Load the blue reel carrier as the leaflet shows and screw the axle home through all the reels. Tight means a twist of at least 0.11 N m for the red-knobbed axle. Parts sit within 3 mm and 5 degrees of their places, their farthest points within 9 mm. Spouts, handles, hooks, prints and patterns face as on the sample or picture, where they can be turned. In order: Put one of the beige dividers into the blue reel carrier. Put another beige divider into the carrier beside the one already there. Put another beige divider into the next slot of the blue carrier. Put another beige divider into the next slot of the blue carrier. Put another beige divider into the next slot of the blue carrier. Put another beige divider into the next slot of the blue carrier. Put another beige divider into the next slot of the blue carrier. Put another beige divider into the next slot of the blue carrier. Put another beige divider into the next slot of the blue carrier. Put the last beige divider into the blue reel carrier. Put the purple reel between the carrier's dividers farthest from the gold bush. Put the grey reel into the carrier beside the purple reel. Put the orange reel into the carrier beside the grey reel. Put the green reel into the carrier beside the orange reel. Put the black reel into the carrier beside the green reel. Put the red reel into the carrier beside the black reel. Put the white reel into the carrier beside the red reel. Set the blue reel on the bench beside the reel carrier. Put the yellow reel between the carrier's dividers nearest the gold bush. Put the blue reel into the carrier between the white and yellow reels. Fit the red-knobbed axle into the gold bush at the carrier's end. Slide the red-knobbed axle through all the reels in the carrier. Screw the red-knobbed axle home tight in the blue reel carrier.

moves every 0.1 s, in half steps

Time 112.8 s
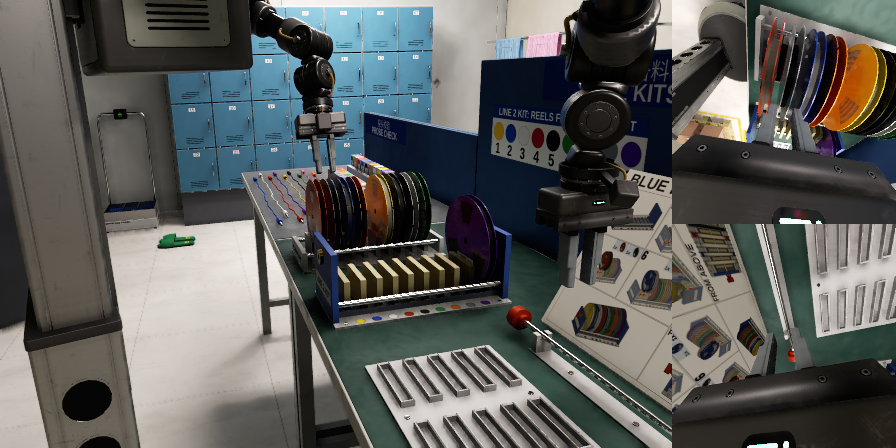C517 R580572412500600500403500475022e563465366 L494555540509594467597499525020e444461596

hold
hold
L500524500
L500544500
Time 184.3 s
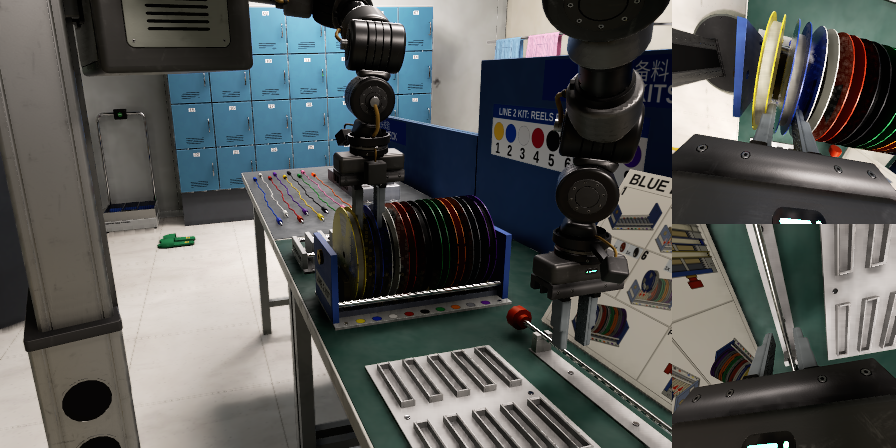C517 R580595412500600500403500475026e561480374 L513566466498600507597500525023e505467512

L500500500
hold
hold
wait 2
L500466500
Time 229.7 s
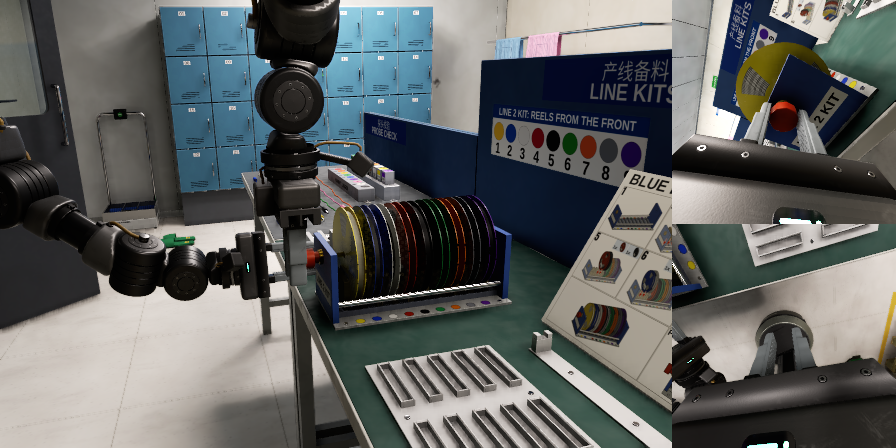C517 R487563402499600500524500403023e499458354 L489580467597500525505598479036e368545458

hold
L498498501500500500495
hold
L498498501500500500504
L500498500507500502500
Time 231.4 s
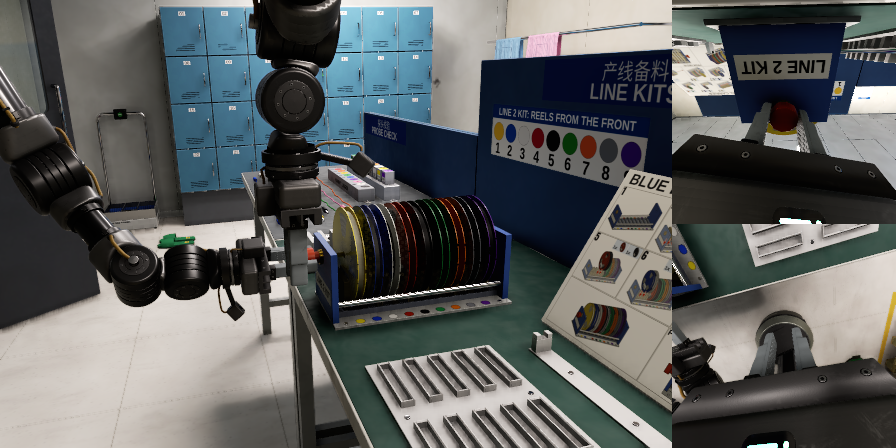C517 R487563402499600500524500403023e499458354 L489580467597500525477466591035e378541470

L500496497616502527500
L500496497616502527500
L500496497616502527500e526488515
L500500500621500530504
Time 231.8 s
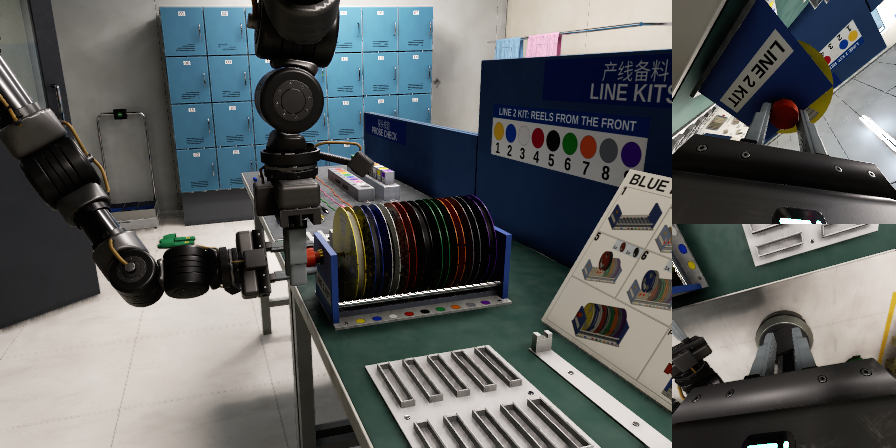C517 R487563402499600500524500403023e499458354 L489579467597500524489410543036e382539472

L498500504625500532500
L500498506627500531504
L498498507626500529500
L498496507624498527500
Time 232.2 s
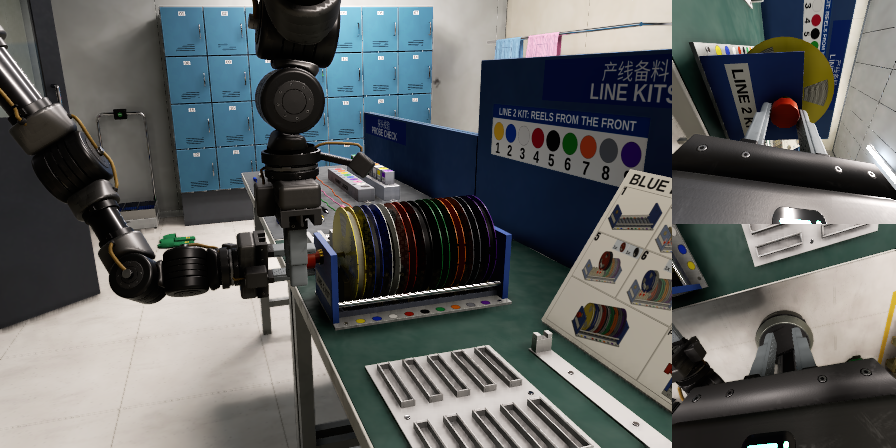C517 R487563401499600500524500403023e499458354 L489580466597501524507404474036e386537475

L498494507624498527500
L500492506624500527500e524484503
L500490506627500528500e525484505
L500492503626500526500e523486502
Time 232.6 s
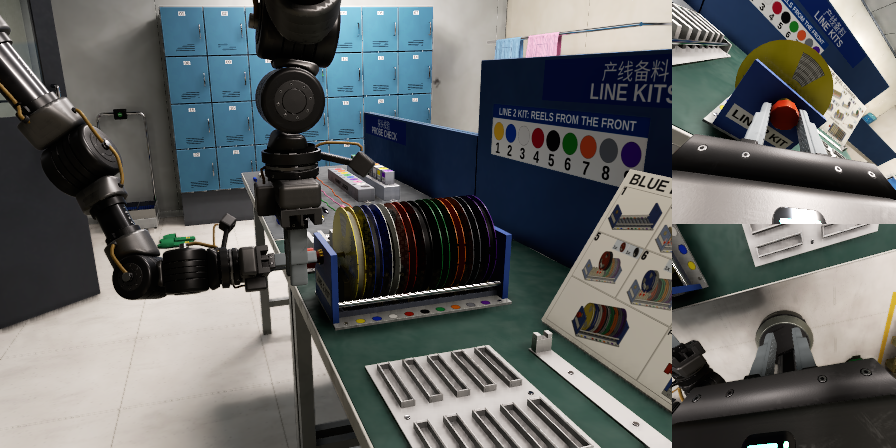C517 R487563402499600500524500403023e499458354 L489580467597501524523463410036e390535476

L500496500624500527500e514494498
L502500499617500528500e503498497
L502502499581500520500
R499500498
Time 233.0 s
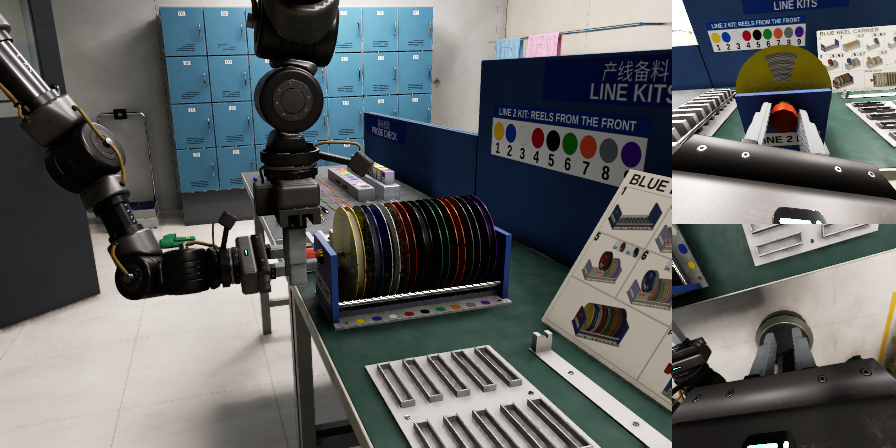C517 R487563402499600500524500403023e499458354 L489579467597499525524532408036e391534476

hold
hold
hold
L500502500508500503521
hold
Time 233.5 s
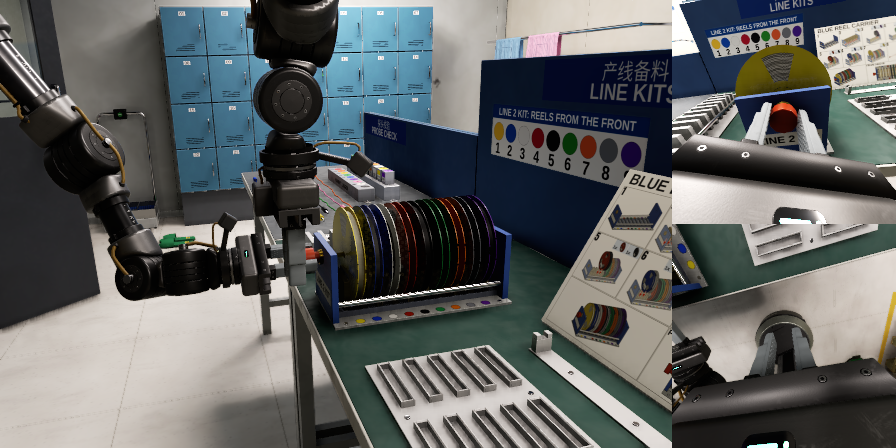C517 R486563401499600500524500403023e499458354 L489579467597499525523536410035e391534475

R501500502 L501502502
hold
L500500500
hold
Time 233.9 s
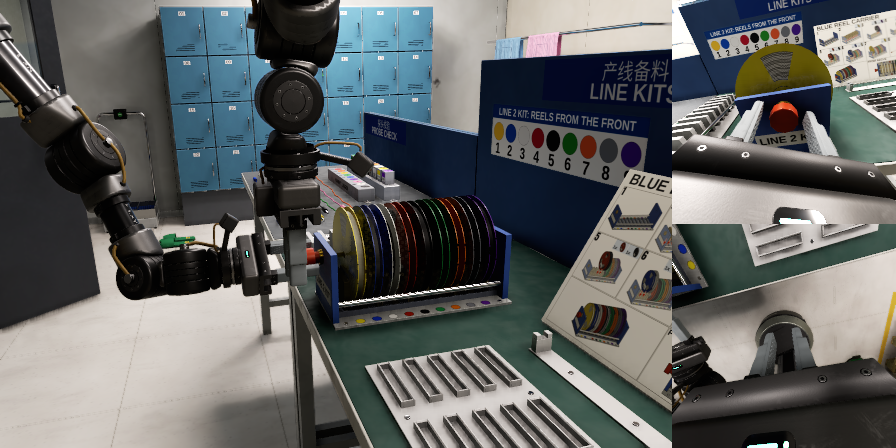C517 R487563402499600500524500403023e499458354 L489579467597500525523538411056e391534476

L486500496
L462500490
L440502486e466516524
L423500482e449524523
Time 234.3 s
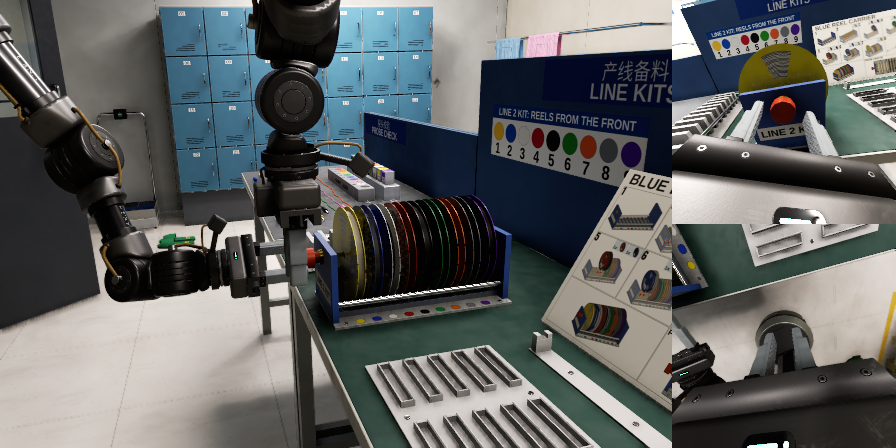C517 R487564402499600500524500403023e499458354 L483580465597500524522539411056e388535479

L425498483499500498500e445524519
L436498484e450520512
L460498490e466514506
L480500496
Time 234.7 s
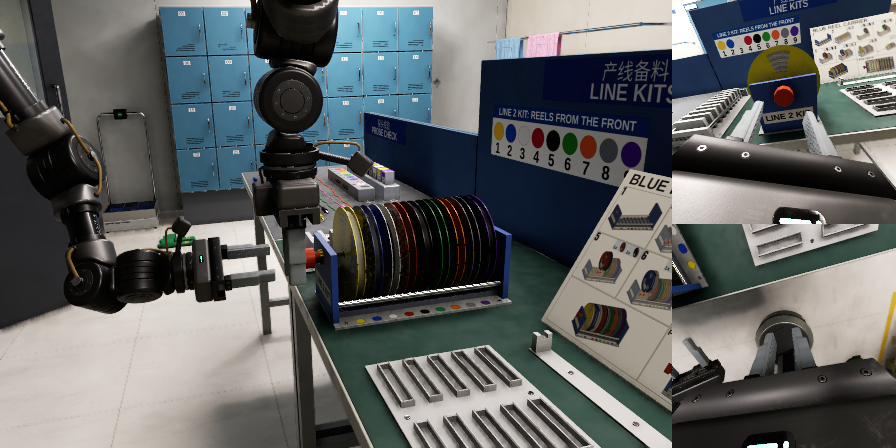C517 R486563402499600500524500403023e499458354 L470580462597500524523538410056e379539482

hold
L500500500
hold
hold
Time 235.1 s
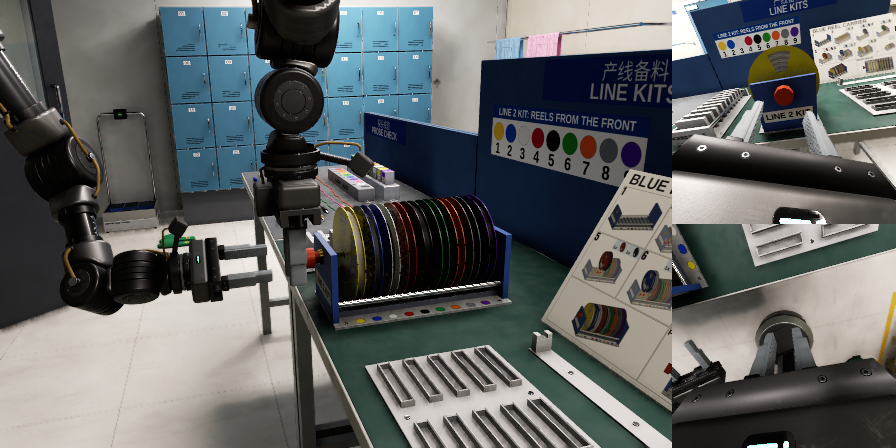C517 R487563402499600500524500403023e499458354 L470579462597500524523538410056e378540482

hold
hold
hold
hold
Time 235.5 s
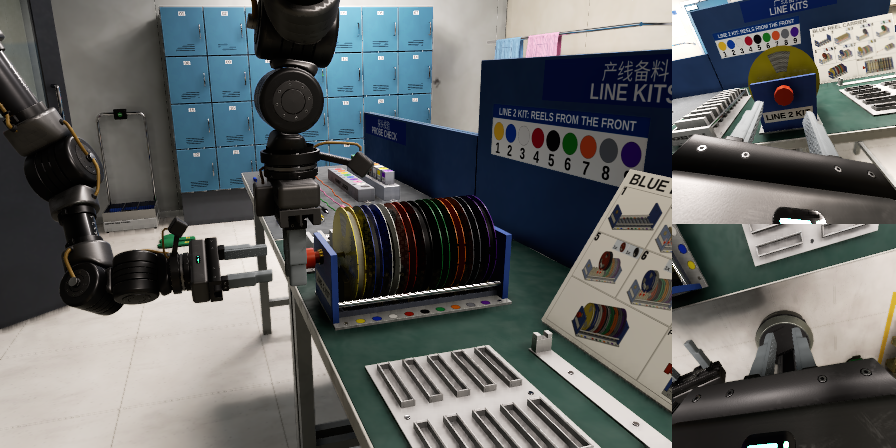C517 R487563402499600500524500403023e499458354 L470579462597500524523538410056e378540482

hold
hold
hold
hold
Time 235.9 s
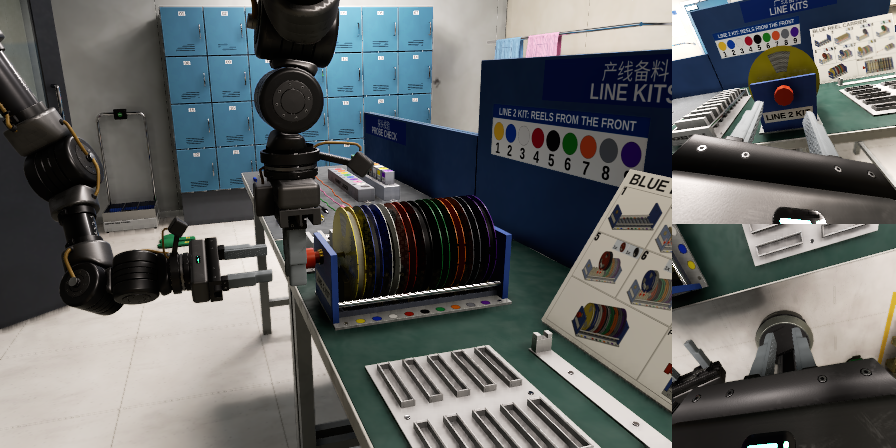C517 R487563402499600500524500403023e499458354 L470579462597500524523538410056e378540482

done
